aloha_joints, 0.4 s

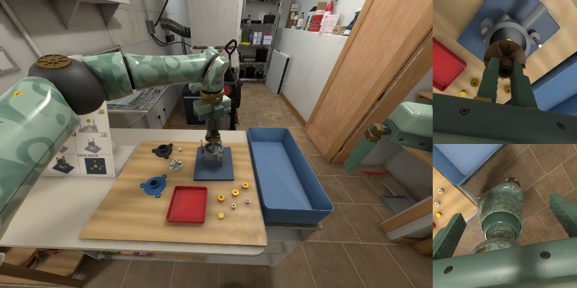R joints 138 62 -100 122 -106 124 -143, 382 -267 284, 0 0 -100, -32 -95 0, 110. L joints 116 16 -104 69 -106 104 57, 591 95 190, 1 1 -100, 63 -77 0, 16. Torso joints 271. Camera 178 13 495, 75 12 -65, 16 -99 0
[2.029, 0.272, -1.824, 1.197, -1.847, 1.823, 0.996, 0.15, 2.400, 1.077, -1.745, 2.137, -1.848, 2.166, -2.495, 1.00, 0.271]

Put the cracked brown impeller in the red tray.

[2.068, 0.479, -1.785, 1.642, -1.872, 1.802, 1.246, 0.12, 2.401, 1.077, -1.745, 2.138, -1.848, 2.166, -2.495, 1.00, 0.271]
